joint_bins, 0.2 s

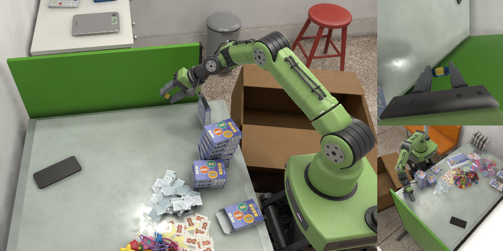R joints 61 62 -5 74 -37 6 55, 441 -460 885, 70 -17 -69, 69 -9 72, 42. Torso joints 196. Camera 545 588 1836, -12 -68 -73, -99 16 1

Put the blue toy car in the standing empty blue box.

130 123 114 128 106 136 75 93 128
